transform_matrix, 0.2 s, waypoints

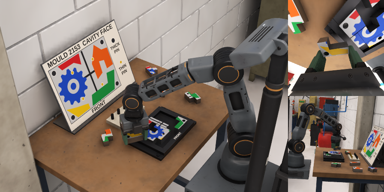R 398 205 72, 0 1 -100, -57 -82 -1, 65. Base. Camera -335 1098 1165, 48 -63 -62, -80 -60 -2
matrix: 0.823 -0.568 0.002 0.398 -0.568 -0.823 0.010 0.205 -0.004 -0.010 -1.000 0.072; gripper: 0.065
base: 0.000 0.000 0.000

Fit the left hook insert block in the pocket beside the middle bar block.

matrix: 0.951 -0.308 0.002 0.350 -0.308 -0.951 0.001 0.162 0.002 -0.001 -1.000 0.073; gripper: 0.054
